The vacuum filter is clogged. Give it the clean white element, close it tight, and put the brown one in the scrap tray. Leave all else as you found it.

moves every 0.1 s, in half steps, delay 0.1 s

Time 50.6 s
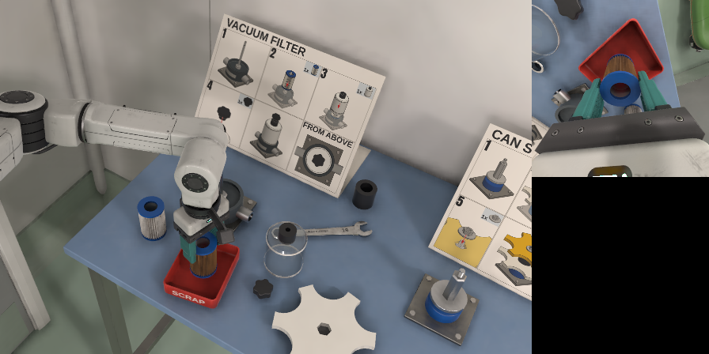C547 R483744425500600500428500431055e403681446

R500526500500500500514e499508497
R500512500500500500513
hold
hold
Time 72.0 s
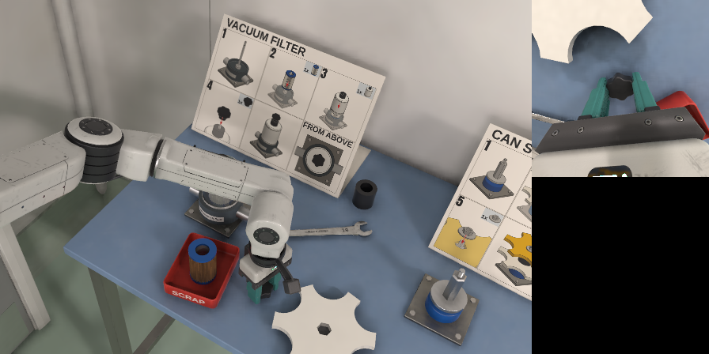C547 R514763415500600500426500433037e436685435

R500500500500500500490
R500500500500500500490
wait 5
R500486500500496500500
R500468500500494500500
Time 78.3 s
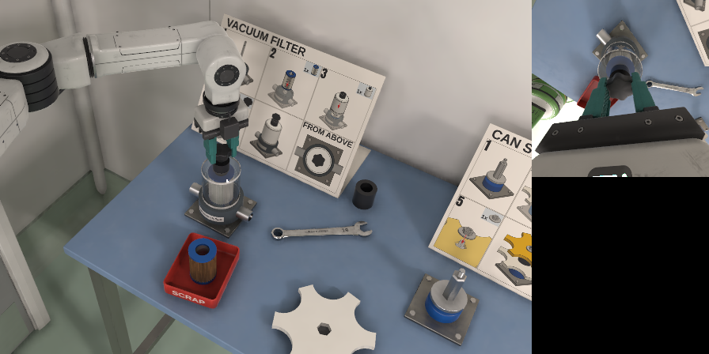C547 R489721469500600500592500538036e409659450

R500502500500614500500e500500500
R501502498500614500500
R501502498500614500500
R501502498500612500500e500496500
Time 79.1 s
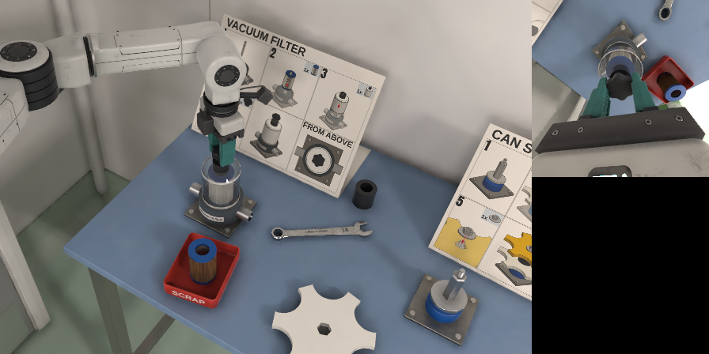C547 R490721469500600500550500413036e409658450

hold
hold
hold
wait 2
R498498499500456500500
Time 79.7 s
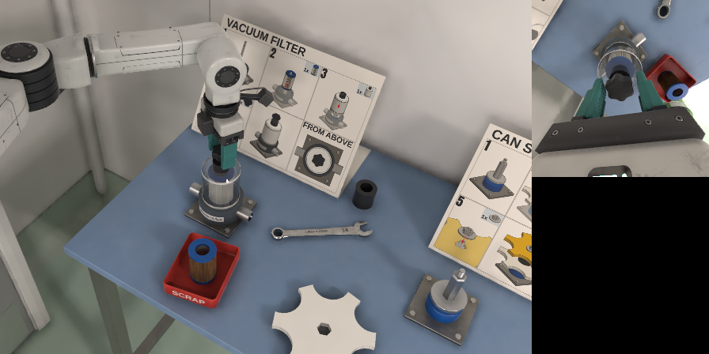C547 R490721469500600500548500412050e410659449

R498498499500412500500e496496500
R499498502500394500500
R500498500500392500500
R500498500500392500500e500502500
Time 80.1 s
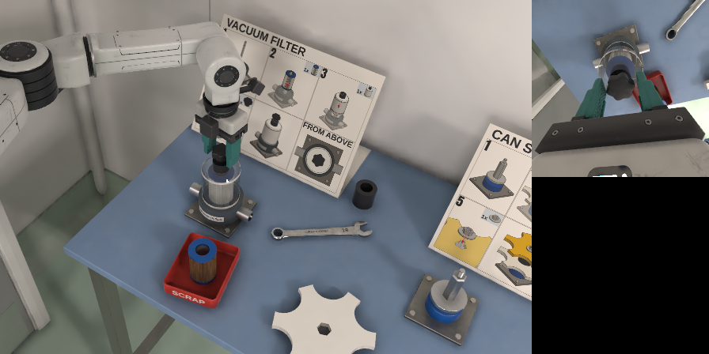C547 R489721469500600500585500447050e409659450

R500500500500392500500
R500498500500392500500e500500500
R500500500500392500500
R500498500500390500500e502496501
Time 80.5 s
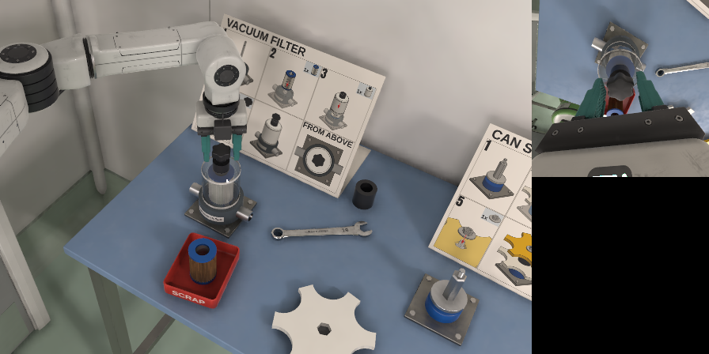C547 R489721469500600500597500523050e409659449

R500500500500390500500
R500498500500392500500
R498500499500392500500
R500498500500392500500e500500500
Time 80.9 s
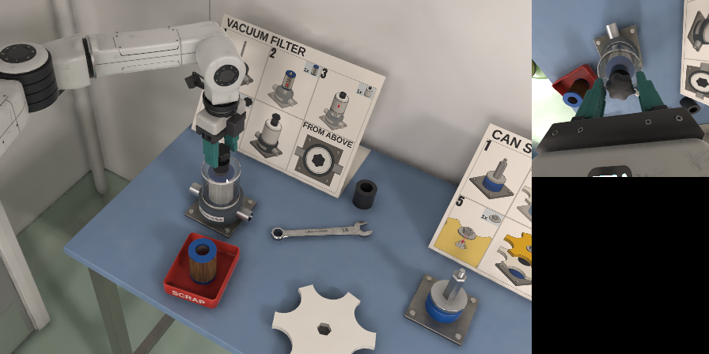C547 R490721469500600500552500585050e409660450

R501498498500392500500
R501500498500392500500
R498500499500392500500e500504500
R498500499499392502500
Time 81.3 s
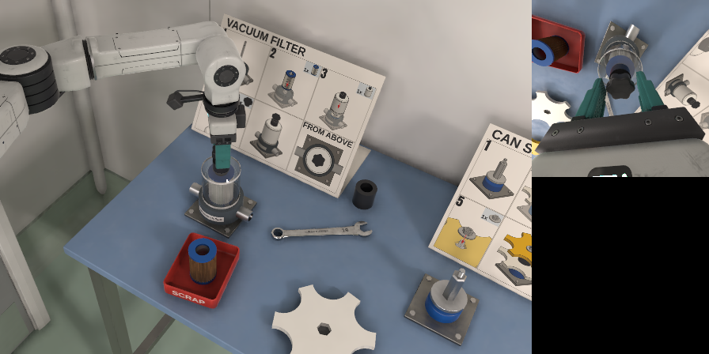C547 R490721469501600500476500597050e409661449

R500498500498392499500e502496501
R500500500498392499500
R500498500500390500500
R501500498500390500500
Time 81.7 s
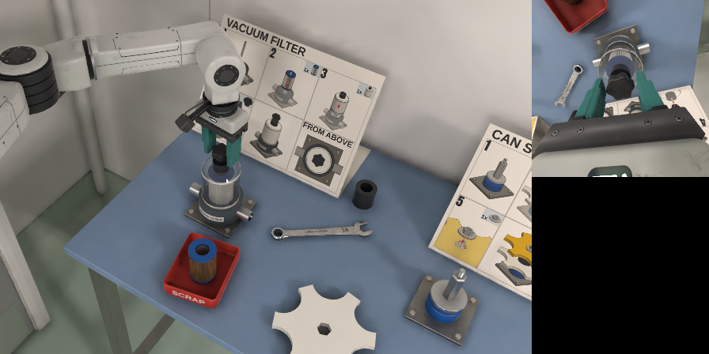C547 R489721469500600500414500551050e409661449

R501500498500392500500e500502500
R498500499500392500500
R500498500500392500500
R500500500500392500500e498504499
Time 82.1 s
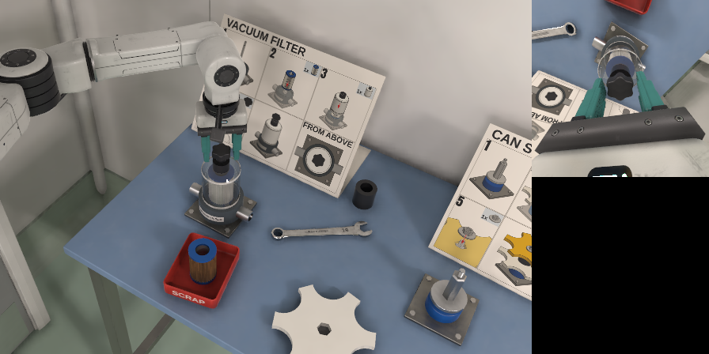C547 R489721469500600500403500474050e409662449

R500498500500398500460
R500498500500426500460
R500500500500458500460
R500500500500482500500
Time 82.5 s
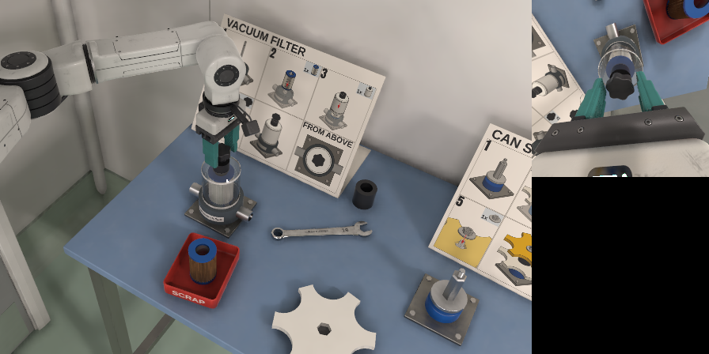C547 R489721469500600500442500418050e409663449

R500500500500496500460
R500500500500500500461
hold
hold
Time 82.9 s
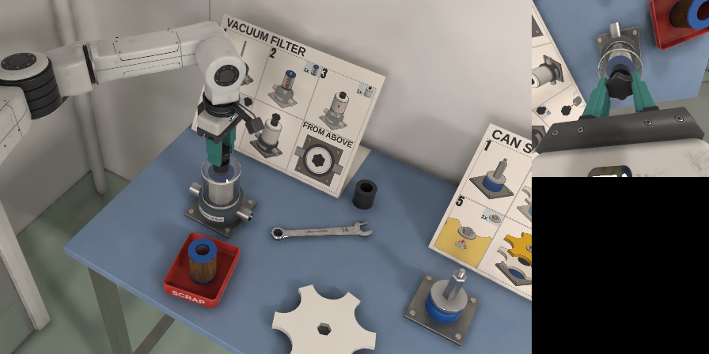C547 R489721469500600500449500414036e409664449

hold
R500500500500544500500e502492501
R500500500500590500500
R500500500500610500500
R500500500500610500500e502494501
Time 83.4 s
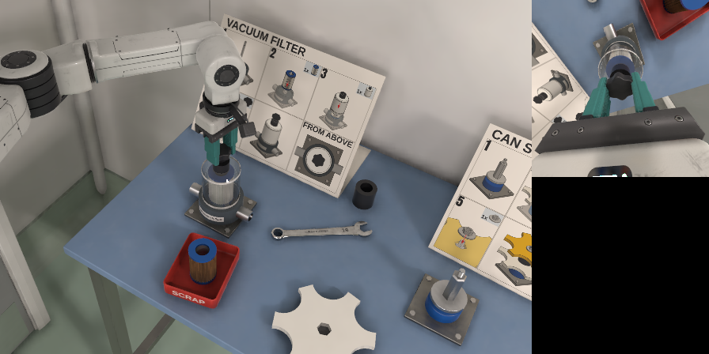C547 R489721469500600500425500434036e409663449

R500500500500610500500
R500500500500610500500
R498500499500610500500e497494501
R498500499500610500500
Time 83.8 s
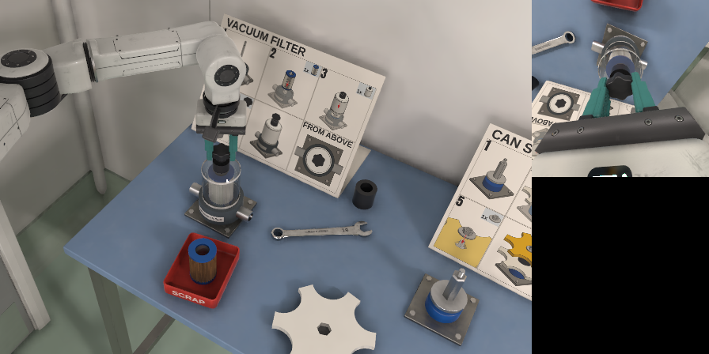C547 R490721469500600500400500508036e409662449

R498500499500610500500
R498500499500610500500e502496501
R498500499500610500500
R498500499500610500500e502494501
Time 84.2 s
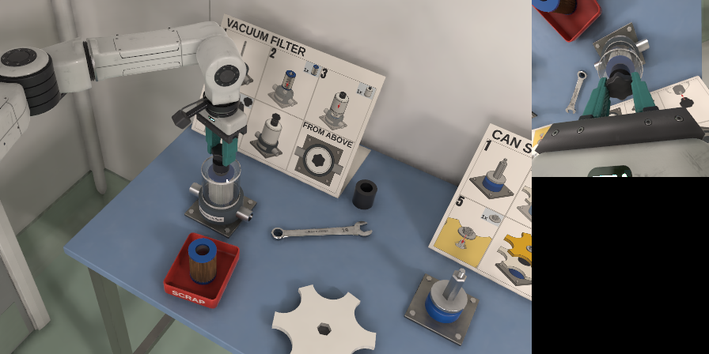C547 R490721469500600500437500577036e409661449

R498500499500610500500
R498500499500610500500e502494501
R498500499500610500500
R498500499500610500500
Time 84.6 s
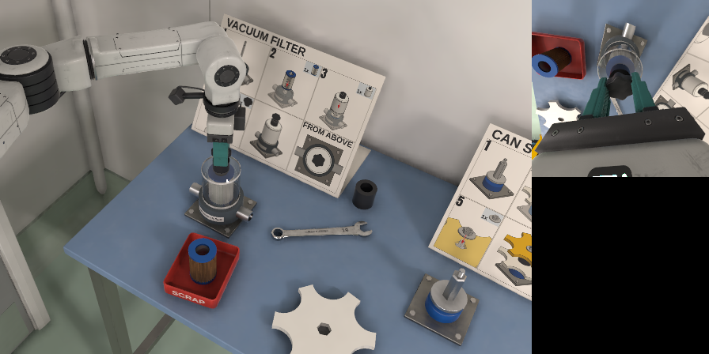C547 R490721469500600500512500599036e409660449

R498500499500610500500e497494501
R498500499500610500500
R498500499500610500500
R500500500500610500500e498498499
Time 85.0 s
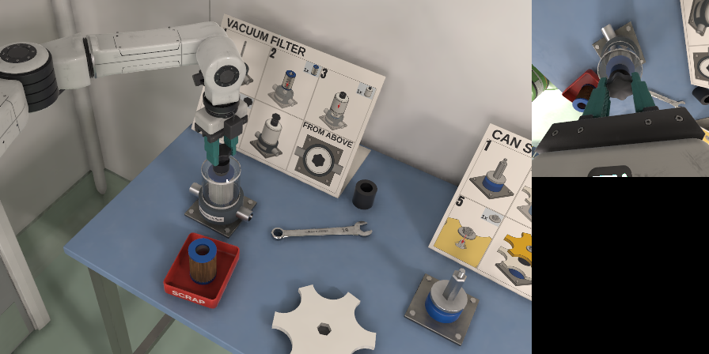C547 R490721469500600500580500560036e409659450

R500500500500610500500
R500500500500610500500e500494500
R500500500500610500500
R500500500500610500500
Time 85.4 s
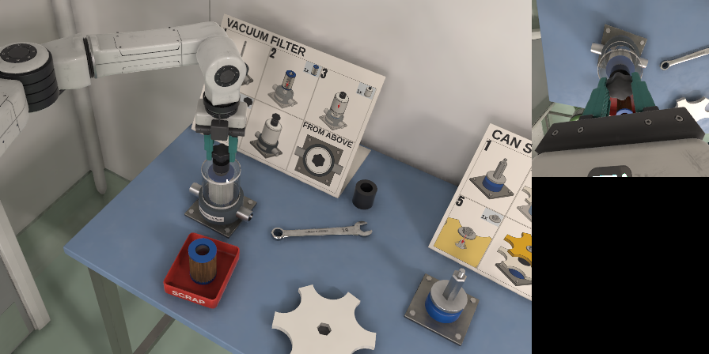C547 R489721469500600500599500485036e409659450

R500500500501610498500e496498500
R500500500501602498514
R500500500500568500500
R500500500500530500500
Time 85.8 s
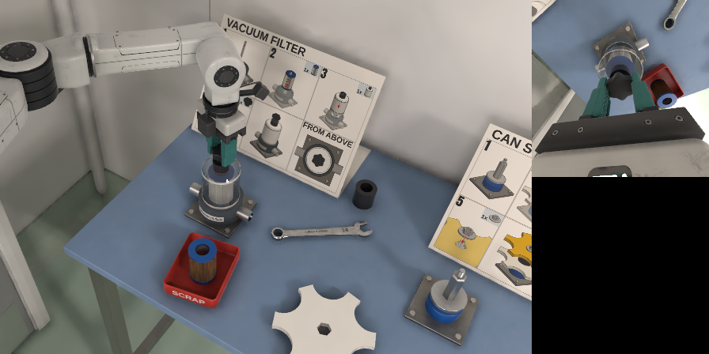C547 R489721469500600500559500420036e409659450

hold
R500500500500502500500
hold
hold
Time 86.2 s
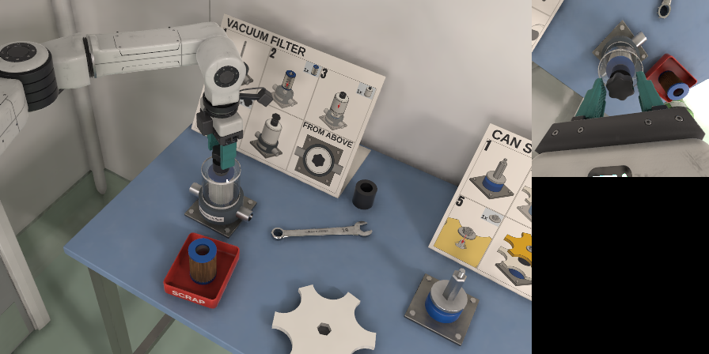C547 R489721469500600500548500412050e409659450

hold
hold
R500498500500456500500e500498500
R500498500500412500500
R500498500500392500500e500500500
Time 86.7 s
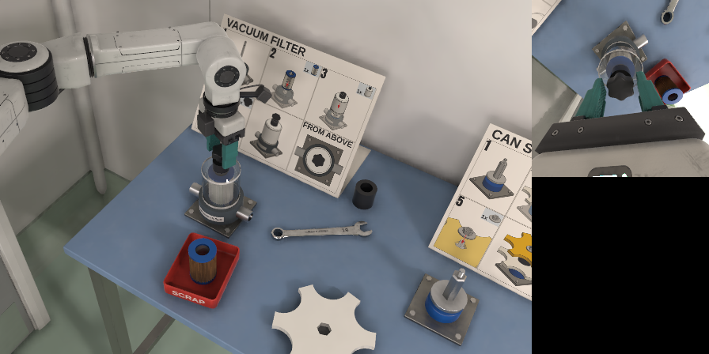C547 R489721469500600500565500424050e409659450

R498500499500392500500
R498500499500392500500e496496500
R501500498500390500500
R500498500500390500500
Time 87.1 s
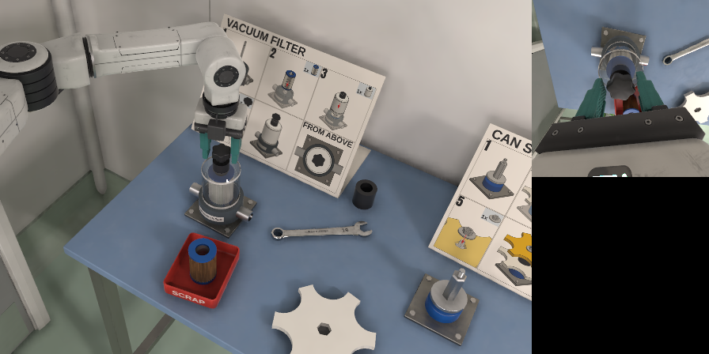C547 R489721469500600500600500493050e409659450

R501500498500392500500e498506499
R500500500500392500500
R500498500500392500500e500500500
R500498500500392500500
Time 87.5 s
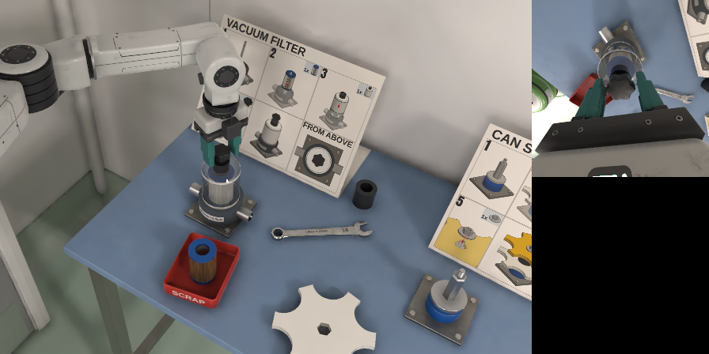C547 R489721469500600500575500566050e409660449

R500498500500392500500e500500500
R501500498500390500500
R500500500500390500500e500500500
R500500500500392500500
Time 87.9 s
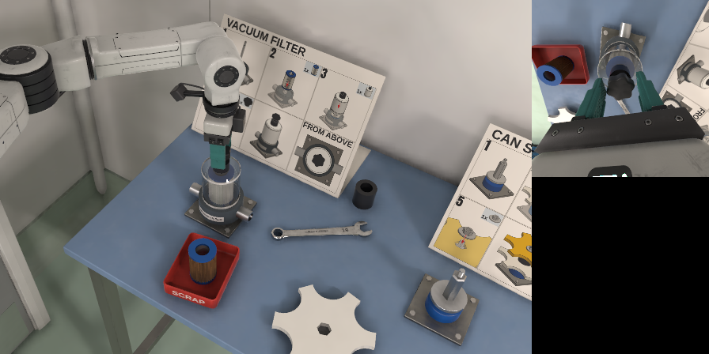C547 R490721469500600500505500600050e409660449

R500498500500392500500
R501498498500392500500e498502499
R498500499500392500500
R498500499500392500500e502498501
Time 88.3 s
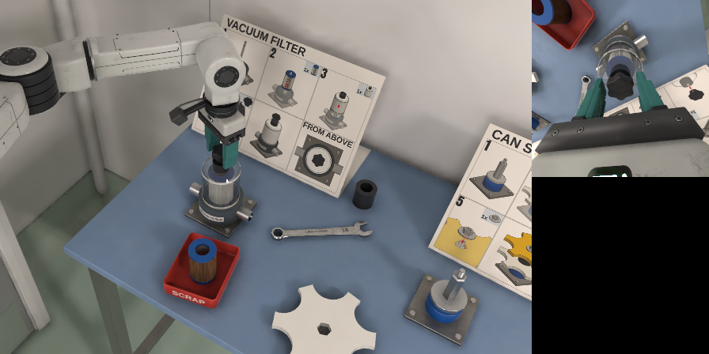C547 R490721469500600500432500574050e409661449

R500500500498390499500
R500498500498390499500
R500500500500392500500e498502499
R501500498500392500500
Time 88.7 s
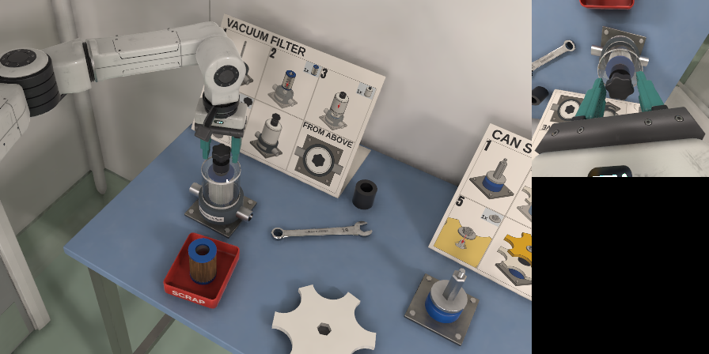C547 R489721469500600500400500503050e409662449

R501498498500392500500
R500500500500392500500e498504499
R500498500500398500460
R500498500500426500460
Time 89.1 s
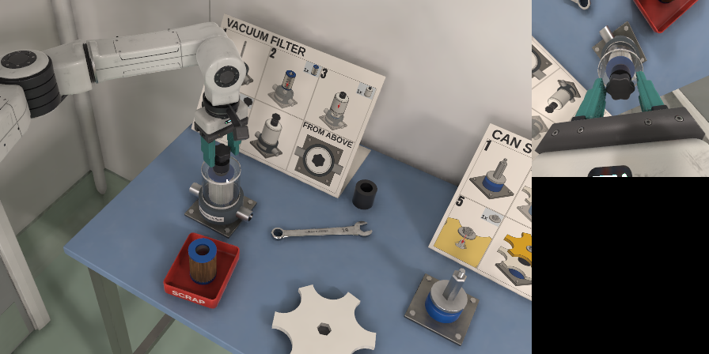C547 R489721469500600500427500431050e409663449

R500500500500458500460
R500500500500482500500
hold
R498498499500500500460
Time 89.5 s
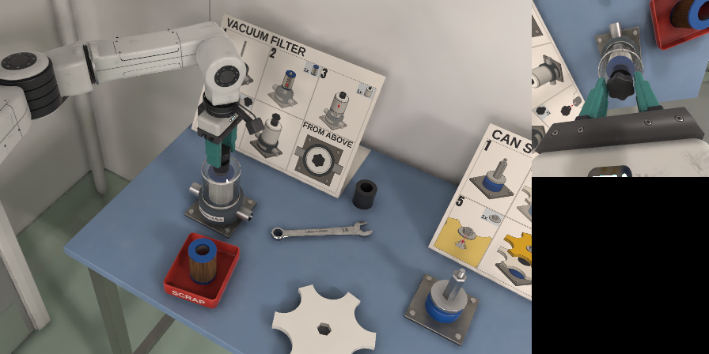C547 R489721469500600500449500414038e409663449

R500498500500500500490
R500498500500500500490
R500498500500500500490
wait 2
R500498500500546500500
R500498500500590500500e502492501
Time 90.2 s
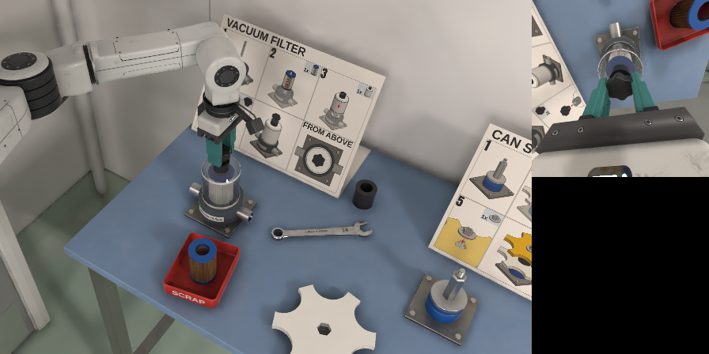C547 R489721469500600500449500414036e409663449

R500500500500608500500
R500500500500608500500e502492501
R500500500500610500500
R500500500500610500500
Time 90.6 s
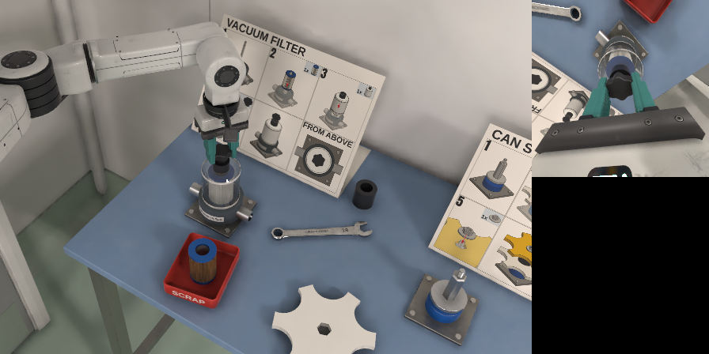C547 R489721469500600500405500468036e409662449

R500500500500610500500e502494501
R498500499500610500500
R498500499500610500500
R498500499500610500500e497492501
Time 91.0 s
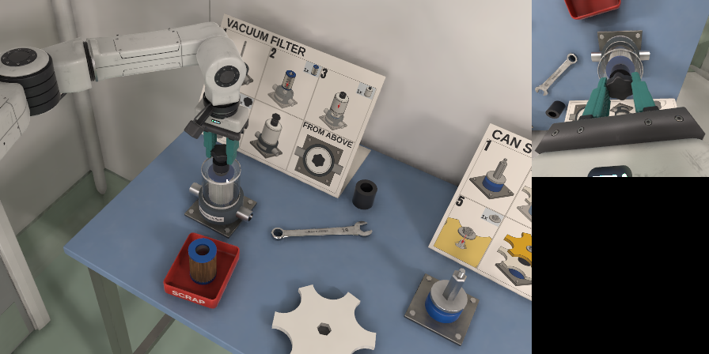C547 R490721469500600500411500546036e409661449

R500500500500610500500
R498500499500612500500
R498500499500610500500e496496500
R498500499500610500500
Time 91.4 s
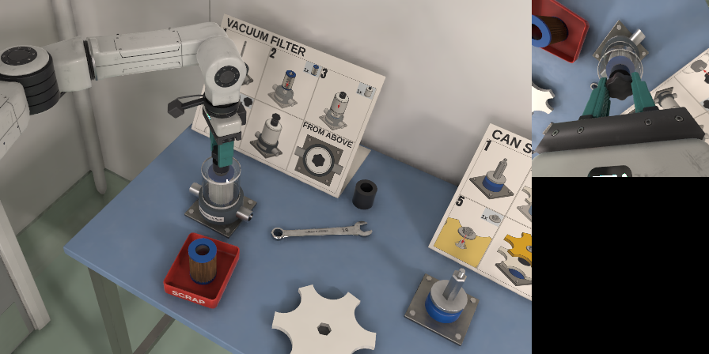C547 R490721469500600500472500596036e409661449

R498500499500610500500
R498500499500610500500e502496501
R498500499500610500500
R498500499500610500500
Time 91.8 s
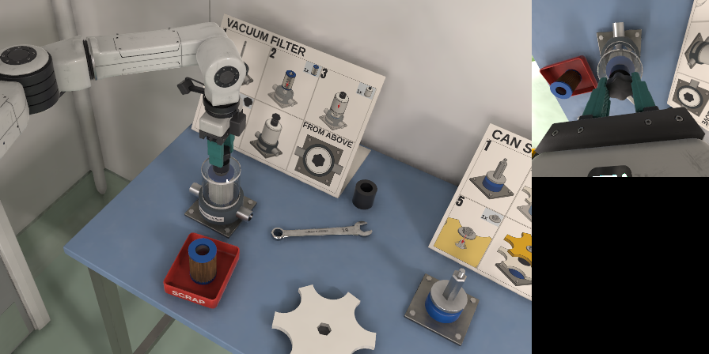C547 R490721469500600500549500587036e409660449

R500500500500610500500e500496500
R500500500500610500500
R500500500500610500500
R498500499500610500500e502496501
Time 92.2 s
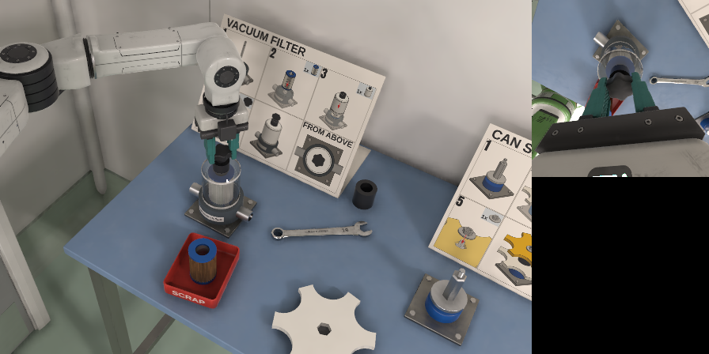C547 R490721469500600500597500525036e409659449

R500500500500610500500
R500500500500610500500
R500500500500610500500e500496500
R500500500500604500514
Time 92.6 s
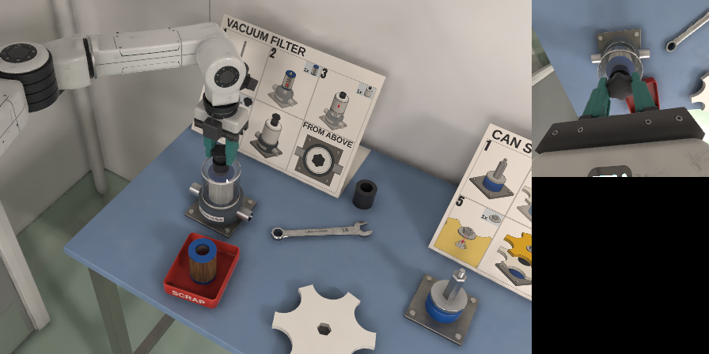C547 R489721469500600500585500448036e409659449

R500500500500570500500
R500500500500530500500
R500500500500508500500
hold
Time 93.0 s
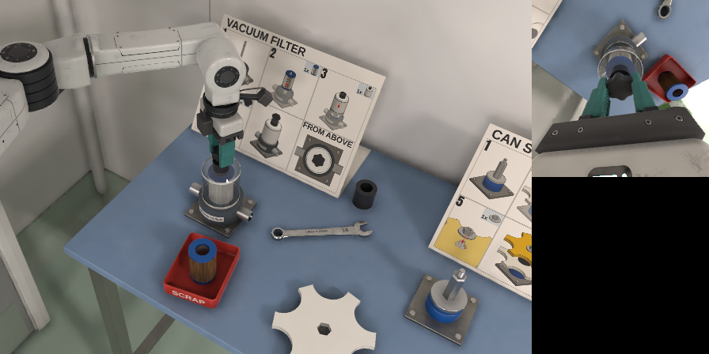C547 R489722469500600500548500412040e409659450

hold
hold
hold
R500498500500456500500e500496500
R500498500500412500500
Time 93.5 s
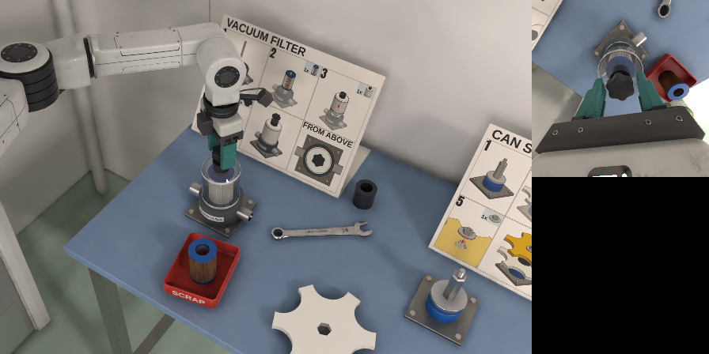C547 R490722469500600500551500414050e409659449

R500498500500392500500
R498500499500392500500e496502500
R498500499500392500500
R500498500502392501500e500498500
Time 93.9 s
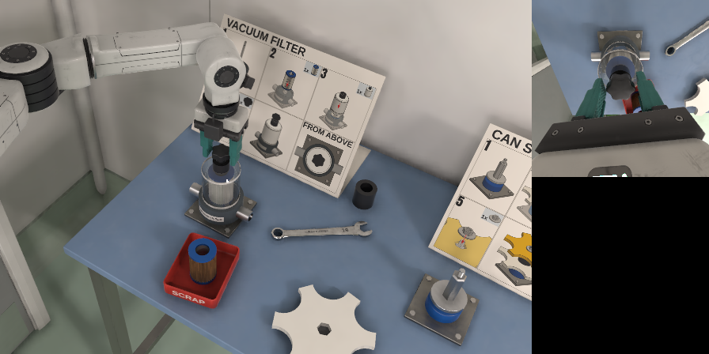C547 R489722469500600500596500473050e409659450

R501500498500392500500
R500500500500392500500e500498500
R500500500500390500500
R500498500500390500500
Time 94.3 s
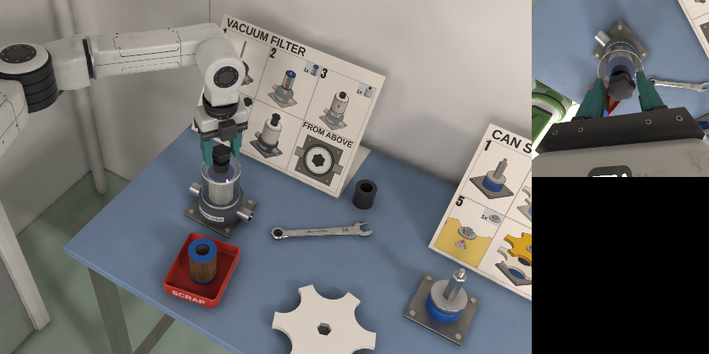C547 R489722469500600500587500550050e409660450

R501500498500392500500e498504499
R500498500500392500500
R500498500500392500500e500500500
R500500500500392500500
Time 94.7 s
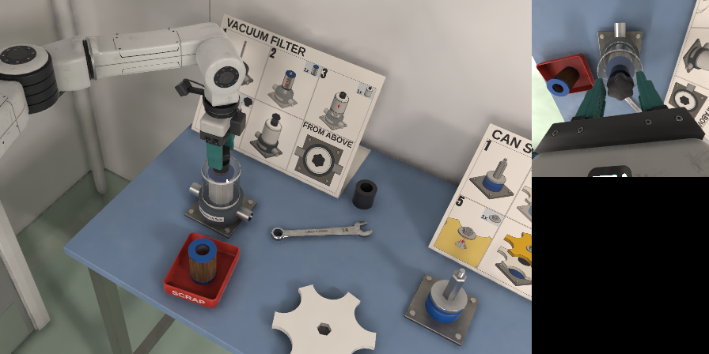C547 R489721469500600500525500597050e409660449

R500498500500392500500e500498500
R501498498500392500500
R498500499500390500500
R500500500498390499500e500502500
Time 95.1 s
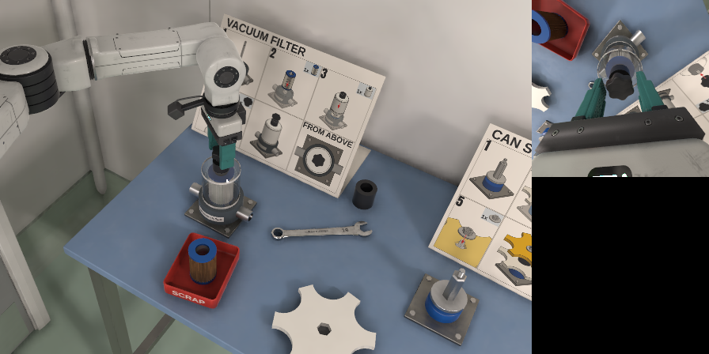C547 R490721469500600500449500586050e409660449

R500500500498392499500
R500498500500392500500
R499500497500392500500
R501500498500392500500e498502499
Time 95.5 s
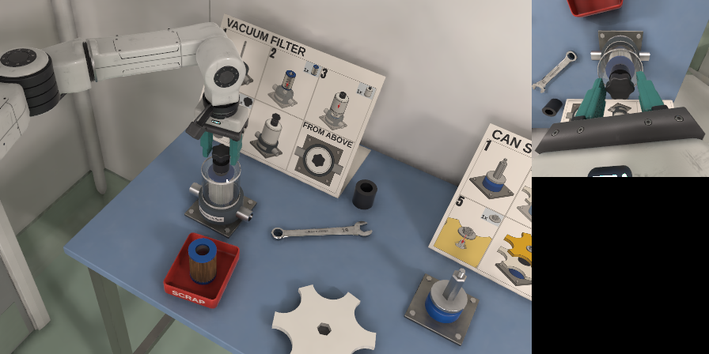C547 R489721469500600500403500523050e409662449

R500500500500392500500
R500498500500392500500
R500500500500392500500e498504499
R500498500500396500460
